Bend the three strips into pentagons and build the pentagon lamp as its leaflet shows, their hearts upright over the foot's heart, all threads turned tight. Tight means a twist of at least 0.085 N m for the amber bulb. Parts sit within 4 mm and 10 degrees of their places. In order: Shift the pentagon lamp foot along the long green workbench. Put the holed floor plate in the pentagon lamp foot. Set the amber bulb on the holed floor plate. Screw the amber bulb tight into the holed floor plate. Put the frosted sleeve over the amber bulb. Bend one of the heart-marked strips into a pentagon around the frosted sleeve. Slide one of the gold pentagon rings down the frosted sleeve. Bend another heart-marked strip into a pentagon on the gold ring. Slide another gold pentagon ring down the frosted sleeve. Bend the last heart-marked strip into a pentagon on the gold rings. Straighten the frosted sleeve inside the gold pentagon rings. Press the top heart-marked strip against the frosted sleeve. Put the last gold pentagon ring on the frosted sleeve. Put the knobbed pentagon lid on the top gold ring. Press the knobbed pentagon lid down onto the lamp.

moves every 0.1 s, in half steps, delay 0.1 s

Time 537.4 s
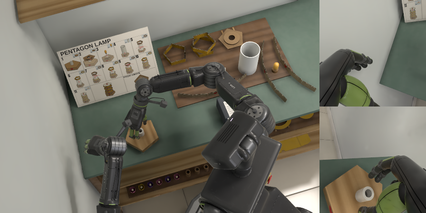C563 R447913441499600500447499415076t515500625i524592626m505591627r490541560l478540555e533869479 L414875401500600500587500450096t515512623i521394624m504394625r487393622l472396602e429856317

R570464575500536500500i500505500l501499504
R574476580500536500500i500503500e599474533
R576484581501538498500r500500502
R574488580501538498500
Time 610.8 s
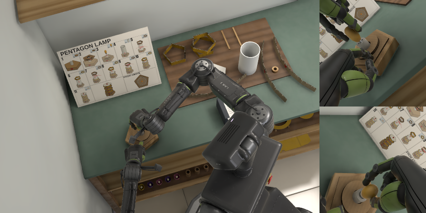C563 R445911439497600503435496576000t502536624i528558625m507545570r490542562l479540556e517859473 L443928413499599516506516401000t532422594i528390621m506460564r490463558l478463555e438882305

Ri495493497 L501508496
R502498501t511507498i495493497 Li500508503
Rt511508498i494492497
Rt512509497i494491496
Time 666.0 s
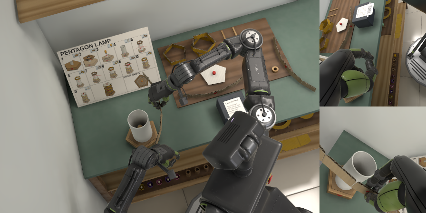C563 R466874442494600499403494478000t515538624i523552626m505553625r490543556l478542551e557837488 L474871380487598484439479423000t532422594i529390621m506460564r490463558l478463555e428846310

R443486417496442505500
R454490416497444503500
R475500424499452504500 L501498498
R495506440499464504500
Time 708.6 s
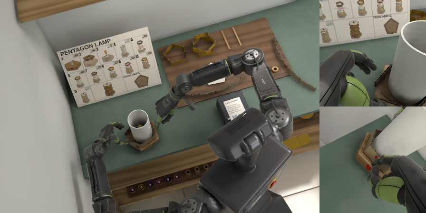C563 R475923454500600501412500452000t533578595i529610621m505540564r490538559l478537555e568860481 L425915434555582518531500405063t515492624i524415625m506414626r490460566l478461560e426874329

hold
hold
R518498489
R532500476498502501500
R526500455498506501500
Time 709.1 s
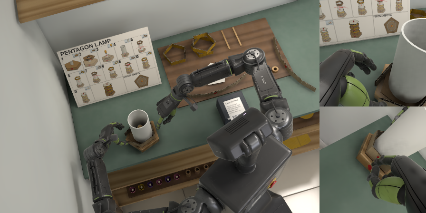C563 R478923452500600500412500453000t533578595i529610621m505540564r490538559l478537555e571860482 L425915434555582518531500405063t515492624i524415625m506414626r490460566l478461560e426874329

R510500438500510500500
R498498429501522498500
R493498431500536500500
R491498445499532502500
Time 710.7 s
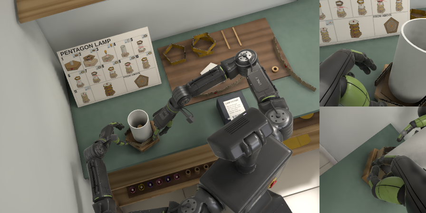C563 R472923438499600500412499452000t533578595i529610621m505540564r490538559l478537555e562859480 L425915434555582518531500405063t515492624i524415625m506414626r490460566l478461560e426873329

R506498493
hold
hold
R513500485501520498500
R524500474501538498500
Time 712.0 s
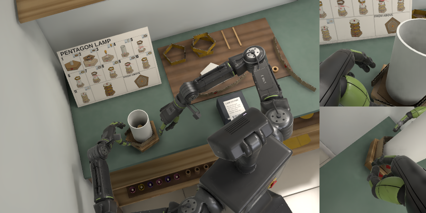C563 R479923449501600500411501454000t533578595i529610621m505540564r490538559l478537555e570857482 L427916435554582520535500406075t515498624i524408625m506408626r490460566l478461560e427874327

R474498524e476498497 L502530499
R463498497 L502526499t500499500i500501500
R469498491 L502514501t500494500i499503500m500503499r500500499l501499499
R485498494 L502504501500498500500t500495500i500505500m500505500r500501500
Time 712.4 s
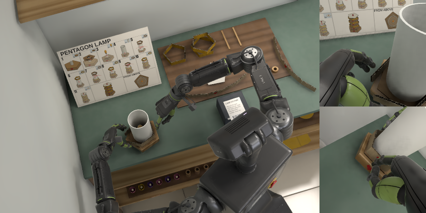C563 R472924453501600500412501453000t533578595i529610621m505540564r490538559l478537555e564857481 L428922435554582520535500406073t515497624i524409625m506409625r490460566l479461560e428877328

R496498499 L506498500i500502500m500502500r500500499
L508496500499498502500t500497500i500504500m500504500r500500501
Lt500497500i500502500m500502500r500499500
L504496501500498500500t500492500i500504500m500504500r500500498l500500498
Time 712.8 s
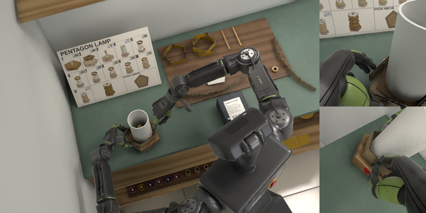C563 R471923453501600500412501453000t533578595i529610621m505540564r490538559l478537555e563857481 L428922435553582521536500407064t515492624i524414625m506414625r490460566l479460559e428877328

L504498501500496500500t500499500i500501500m500501500r500500501l500501501
L506498500t500495500i500504500m500503500r500500499l500501500
L506498500500498500500i500505500m500505500r500500501l500500501
L506498500500498500500t500496500
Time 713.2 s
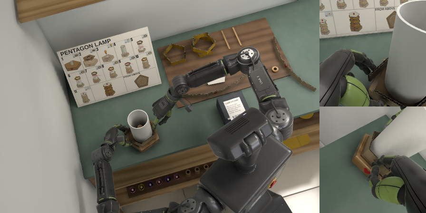C563 R471924453501600500412501453000t533578595i529610621m505540564r490538559l478537555e563857481 L429922435553582522538500407057t515488624i524416625m506416625r490460565l479461559e428876327

R500498500 L506498502500498500500t500496500i500505500m500505500
L504498501500496500500t500498500i500501500m500501500
L506496502500496500500t500493499i500504499m500504499r500500499l500500499
L504496499500496500500t500496500i500505500m500505500r500500501l500500501
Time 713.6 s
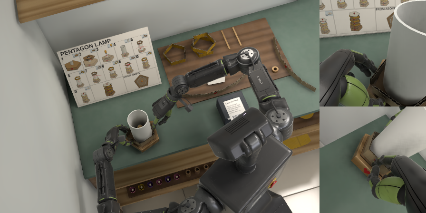C563 R471924453501600500412501453000t533578595i529610621m505540564r490538559l478537555e563857481 L430922436553582523540500408048t515484624i524421625m506421625r490460566l479461559e427876327

L504498499500496500500t500496500
L506498500500496500500t500497500i500504500m500504500r500500501
L506498500500496500500t500497500i500505500m500505500e496492499
L506498502500494500500t500497500m500505500
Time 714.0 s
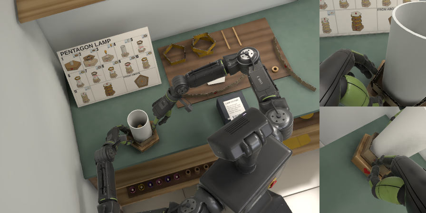C563 R471924453501600500412501453000t533578595i529610621m505540564r490538559l478537555e563857481 L430922436552582525543500410036t515478624i524427625m506427625r490460566l478461560e427875326

Lt500496500i500502500m500502500r500500499l500500499
Lt500494499i500502499m500502499r500500498l500500498
R506498502 L497496497t500497500i499500500m500500499
R513498504 L489498495t500502500i500498500m500498500r499500500l501500500
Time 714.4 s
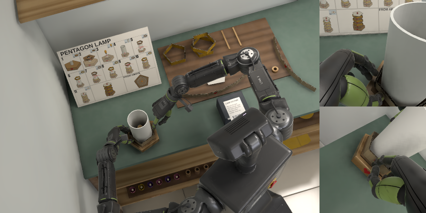C563 R471924453501600500412501453000t533578595i529610621m505540564r490538559l478537555e563857481 L431922436551582526545500411029t515474624i524430625m506430625r490460565l478461559e427875326

R535498508 L481498492t500507501i500496501m500496501r500500501
R552498513 L478498491m500496501
R539498509 L485498494t500504500
R514498502
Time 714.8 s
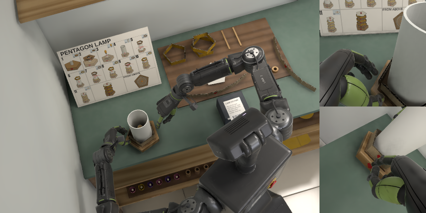C563 R479923455500600500412500453000t533578595i529610621m505540564r490538559l478537555e571857482 L426922435552582526545500411038t515479625i524427626m506427625r490460566l479461559e427875326

L498498499
hold
hold
hold
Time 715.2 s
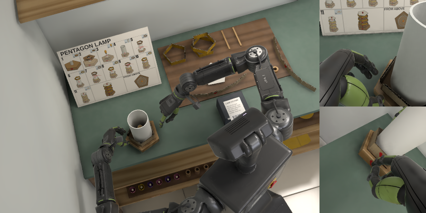C563 R479924455500600500412500453000t533578595i529610621m505540564r490538559l478537555e571857482 L426923435552582525545500411039t515480624i524427626m506426625r490460566l479461559e427875326

hold
hold
hold
Rt500499501
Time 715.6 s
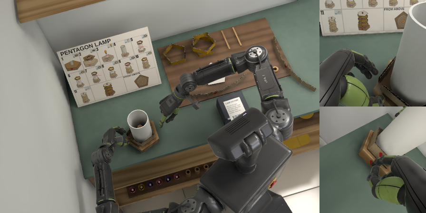C563 R479923455500600500412500453000t533578595i529610621m505540564r490538559l478537555e571857482 L426922435552582526545500411039t515480624i524427626m506426625r490460566l479461559e427875326

Rt499487514i498499501m500498510
Rt494459529i497498502m500507536r500500502l500500501
Rt488432530i495497503m500536557r500501505l501500501
Rt487432517i496497502m500559549l501501504
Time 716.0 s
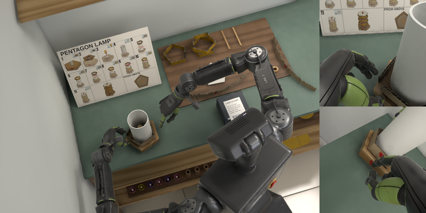C563 R479924455501600500412500453004t530555616i527609623m506540587r490538560l478537555e571857482 L426922435552582526545500411039t515480624i524427626m506426625r490460566l479461559e427875326

Rt487446501m501554526l501501503
Rt492470495m502532505
Rm501517499r500501501
Rm500509499r500501501l500501501
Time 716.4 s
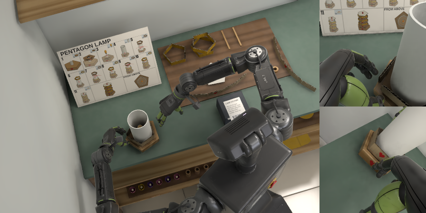C563 R479923455501600500412500453096t516490623i523606624m506601625r490539564l479538558e571857482 L426922435552582526545500411039t515480624i524427626m506426625r490460566l479461559e427875326

Rr500501501
Rr500501501
Rr500501501l500500501
hold
Rr500500501
hold
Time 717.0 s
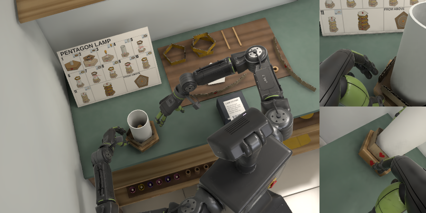C563 R479924455501600500412500453096t515488623i523606624m506606625r490540566l478539560e571857482 L426922435552582526545500411039t515480624i524427626m506426625r490460566l479461559e427875326

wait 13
R521492533499512502500t500517501i500488501m500487500 L474488490
R542486569499526502500e559486505 L451480483
R552482584499532502500t500515501i500487500m500487500e568482503 L464484487
R554480587499532504500t500514500i500489500m500487500e569482500 L490492497
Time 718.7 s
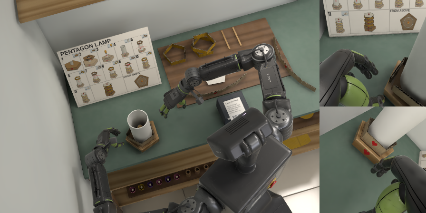C563 R486921467499600500406499467074t515504624i523594625m506593625r490540566l478539560e581855483 L419920433552582526545500411039t515480624i524427626m506426625r490460566l479461559e427874325

R553482589499532504500t500515500i500487500m500488500 L501498498
R552482586499532502500t500514500i500487500m500488500
R552484586499532502500t500511500i500488500m500488500
R553484589501534502500t500509500i500488500m500488500
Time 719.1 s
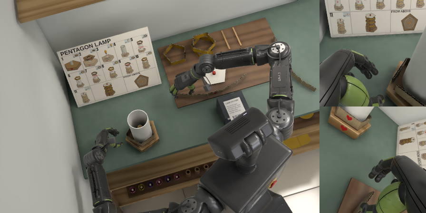C563 R497918487497600499400497491044t515520624i523578625m506579625r490540566l478539560e595852481 L419920433552582525545500411039t515480624i524427626m506426625r490460566l479461559e427874325

R552484586501534502500t500508500i500488500m500489500
R552484586499532502500t500500499i500499500m500499500
R552484586499532502500t500506498i500497499m500497499r500500498l500501498e529486492
R552484586501532502500t500500499i500499500m500499500r499500500l501500500
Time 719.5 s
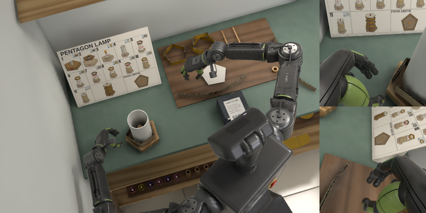C563 R508915506495600500401495516030t515525624i523570625m506571625r490540566l478539559e604850479 L419920433552582525545500411039t515480624i524427626m506426625r490460566l479461559e427874325

R552484586503534503500t500506499i500495499m500496499r500500499l501500499
R552488584502532501500t501509499i500494499m500495499r500500497l500500497
R552488586502532501500t500500501i500499500m500498500r500500501l500500501
R551490588501532502500t500498501i500500501r500500501l500500501
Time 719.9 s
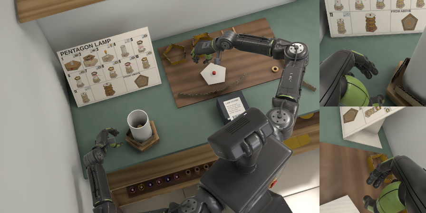C563 R519913526494600502409494540017t516533623i523564624m506566624r490540563l479539557e608850478 L419920433552582525545500411039t515480624i524427626m506426625r490460566l479461559e427874325

R550492586501532502500t499494501i500503501m500502501r500500503
R550498579504532501500t500502500i500499500m500499500r500501500
R541506566504528501500t500499501i501500500m500500501r500500501 L501498498
R530512548502520501500i501500500e489500503
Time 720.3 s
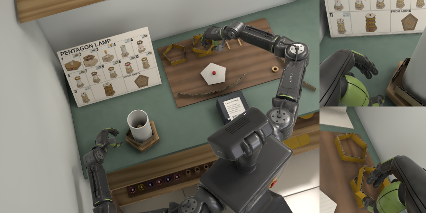C563 R530913545493600505421492561022t515529624i524566625m506566625r490540566l479539559e608851478 L419920433551582525545500411039t515480624i524427626m506426625r490460566l479461559e427874326

R515508525502512501500i500501500
Rt500499500
hold
hold
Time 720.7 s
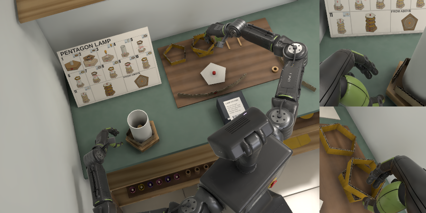C563 R531914547493600506424491564024t515528624i524567625m506567626r490540566l479539559e607850478 L419920433552582525545500411039t515480624i524427626m506426625r490460566l479461559e427874326

R501496498
hold
L499498498
hold
L499498498
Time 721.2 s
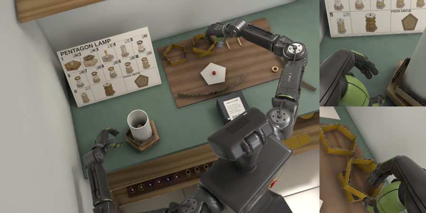C563 R531914547493600506424491564024t515528624i524567625m506567626r490540566l479539559e607850478 L418920433551582525545500411039t515480624i524427626m506426625r490460566l479461559e427874326

hold
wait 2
R492500498500498500500
R484506497
R488520499
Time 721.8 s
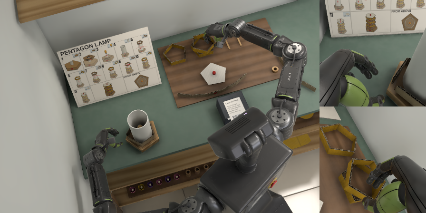C563 R529916547493600505423491563024t515528624i524567625m506567626r490540566l479539559e605851479 L418920433552582525545500411039t515480624i524427626m506426625r490460566l479461559e427874326

R496532499t500505500i500496500m500495500
R501532498
R501526496t500505500i500496500m500494500 L501498496
Rt500504500i500496500m500494500
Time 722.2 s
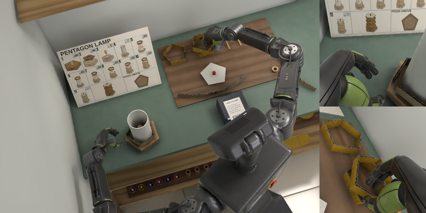C563 R529922547493600505423491563015t515532624i524563625m506562626r490540566l479539559e603854479 L418920433552582525545500411039t515480624i524427626m506426625r490460566l479461559e427874325

R501502498t500504500i500496500m500494500
Rt500504500i500496500m500494500
Rt500504500i500495500m500494499
Rt500505500i500496500m500494499
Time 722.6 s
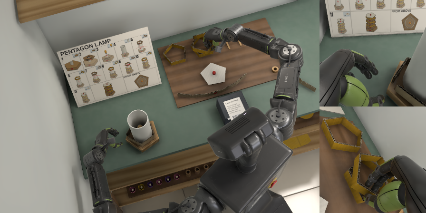C563 R529923547493600506423491563004t515537625i524557625m506554626r490540566l479539559e603854479 L418920433552582525545500411039t515480624i524427626m506426625r490460566l479461559e427874325

Rt500505500i500495500
Rt499499500m500501500
Rt500505498i499498499m500498499r500500499
Rt500510496i499497498m500496497r500500497l500500498
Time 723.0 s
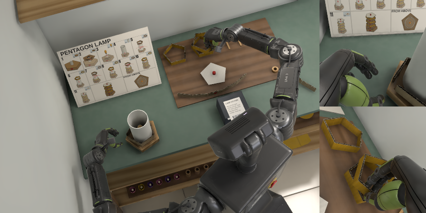C563 R529923547493600506423491563002t515537625i524555626m506553626r490540566l479539559e603854479 L418920433552582525545500411039t515480624i524427626m506426625r490460566l479461559e427874325

Ri499499499l501500497
Rt501509497i499497499m500495498r500500497
Rr500500497l501501497
R499496496r500500497
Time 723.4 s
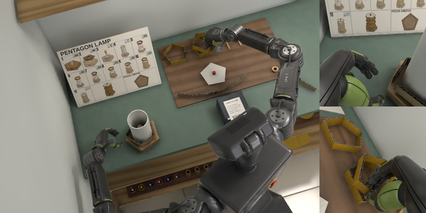C563 R529923547493600506423491563000t516539624i523556625m507553625r490540563l479539556e603854479 L418920433552582525545500411039t515480624i524427626m506426625r490460566l479461559e427874325

Rr500500497l500500498
R499496496r500500497l500500498
hold
Rr500501497l500501498
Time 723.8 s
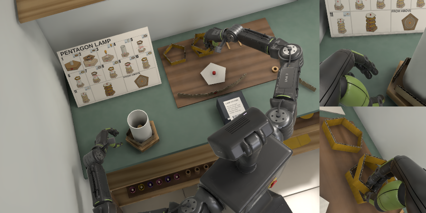C563 R529923547493600506423491563000t516539624i523556625m507553625r491540559l479540553e603854479 L418920433552582525545500411039t515480624i524427626m506426625r490460566l479461559e427874325

hold
R498484493500498500500 L501490498t500512500i500488500m500489500
R492462485r499501499l500501499 L502476499t500523500i500476500m500477500
R479444467500496500500 L504464499t501528500i500471499m500469500
R462442439500494500500 L508458500t501521499
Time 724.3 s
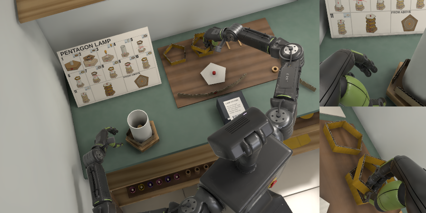C563 R528918545493600505422491562000t516539624i523556625m507553625r490541557l479541552e605851479 L419917433551582525545500411070t515495625i524409626m506411626r490460566l479461559e426872325

R451444419500494500500i500496499m499495497r500502499e511474499 L510454501t500512498i500490498
R446448413500494500500 L510454501500502500500
R443450412500492500500 L510454501501504498500
R444454413498492499500 L512456501500506494500
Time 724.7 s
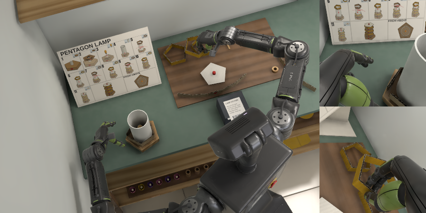C563 R517906528493600506419491558000t516539624i524555625m506552625r490543556l478542551e607847478 L421907433552582525544500410096t515512623i524395624m506393625r490460566l479461559e425869325

R445456411498492501500 L512454503500508494500
R442458408499492502500 L511454505500510494500
R442458408500492500500e467484511 L512454503498510493500e500494513
R443458410500492500500e461480511 L513454504498508493500e494480519
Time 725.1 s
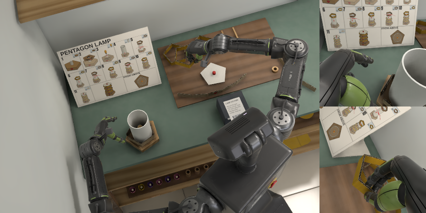C563 R503896506492600505416491553000t516539624i524555625m506552625r490543556l478542551e603844480 L424897434558579521538497407096t515512623i524395624m506393625r490460566l479461559e424867328

R442460408500492500500 L515456505498508493500e494478519
R444462408498492499500 L513458504499508496500e496484520
R442462408498492499500 L515460505499508496500e497484516
R443464410500492500500 L515464505499508496500
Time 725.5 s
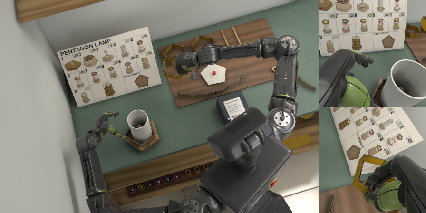C563 R490888487492600504413491548000t516539624i524555625m506552625r490543556l478542551e592840482 L427888436562577516532494405096t515512623i524395624m506393625r490460566l479461559e423862331

R444466408500492500500 L513476504499506496500
R444468408500492500500 L512492503499504496500
R442468408499492502500e419480499 L508500500499504498500
R442470406499492502500e416476494
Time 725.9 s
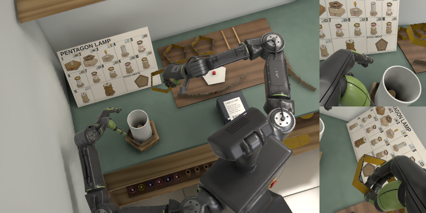C563 R479882469492600504410491543000t516539624i524555625m506552625r490543556l478542551e576837483 L429885436565575513528492404096t515512623i524395624m506393625r490460566l479461559e423861334

R443474404500492500500e410478488 L504498499
R442478406500492500500e408480481
R442484408500492500500e409484475
R444490408500492500500e409486469
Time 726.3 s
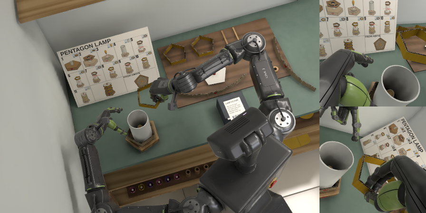C563 R466877449492600503408491538000t516539624i524555625m506552625r490543556l478542551e556832479 L430885436565575512527492404096t515512623i524395624m506393625r490460566l479461559e423861334

R454506422499494502500e425500472
R468522445499496502500e446510478
R484526470500496500500
R495510490
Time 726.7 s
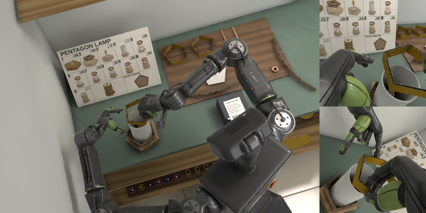C563 R457880434492600503406492534000t516539624i524555625m506552625r490543556l478542551e543832474 L429885436565575512527492404096t515512623i524395624m506393625r490460566l479461559e423862334

R502502499
hold
hold
hold
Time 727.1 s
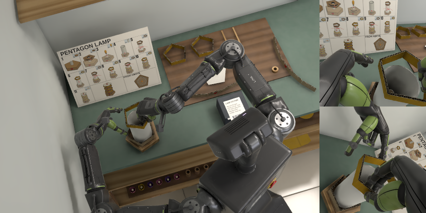C563 R456881433492600503406491533000t516539624i524555625m506552625r490543556l478542551e543833474 L429885436565575512527492404096t515512623i524395624m506393625r490460566l479461559e423862334

hold
R506498502 L504498501
R505498504
hold
hold
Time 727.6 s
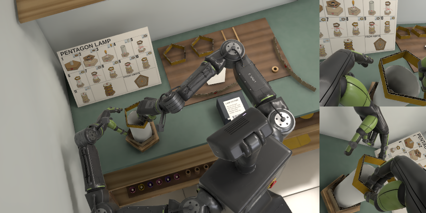C563 R457881434492600503406491533000t516539624i524555625m506552625r490543556l478542551e543833474 L430885437565575513527492404096t515512623i524395624m506393625r490460566l479461559e423862334

hold
hold
hold
Rt500507498i499496498
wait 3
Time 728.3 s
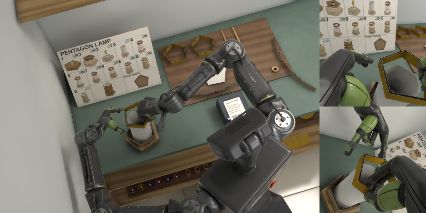C563 R457881434492600503406491533000t516538624i524555625m506552625r490543556l478542551e543833474 L430885437565575512527492404096t515512623i524395624m506393625r490460566l479461559e423862334

hold
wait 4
R504500501500494500500 L510500501t500497501i500502501m500503500
R504500501499488502500 L518502503
R504500501498486501500 L520504504t500498501
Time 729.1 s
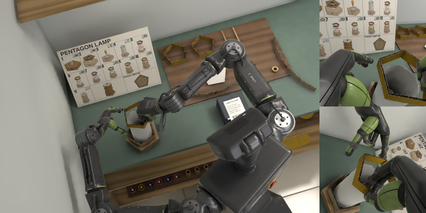C563 R457881434491600502404491528000t515538624i524555625m506552625r490543556l478542551e545834475 L432886437565575513527492404096t515510624i524396625m506396625r490460566l479461559e423862334

R503502503498486499500 L520502504501500498500
R501504502499488498500 L518502503
R499506502497490495500 L518502503
R499508502496496493500 L518504503
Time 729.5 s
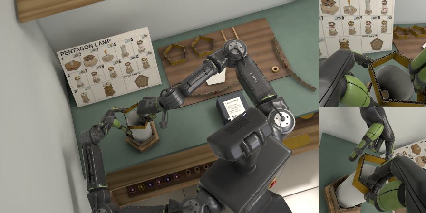C563 R457883435494600500402494520000t515538624i524555625m506552625r490543556l478542551e546835476 L435887438566574513527492404096t515510624i524397625m506396625r490460566l479461559e423863334

R499512502495500488500 L520504504
R498514499496500486500 L520504504
R498512499495500488500 L516504503
R500506500496500493500 L510502501
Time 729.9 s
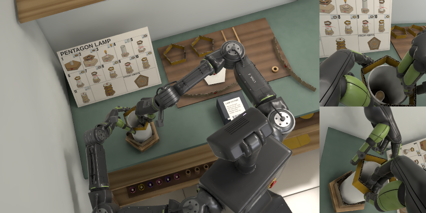C563 R456886434504600496402504520000t515538624i524555625m506552625r490543556l478542551e543836475 L438888439566574513527492404096t515510624i524397625m506396625r490460566l479461559e423864334

L506498500
hold
hold
Lt500494501i500506500m500506500
Lt500488501i500512500m500512500
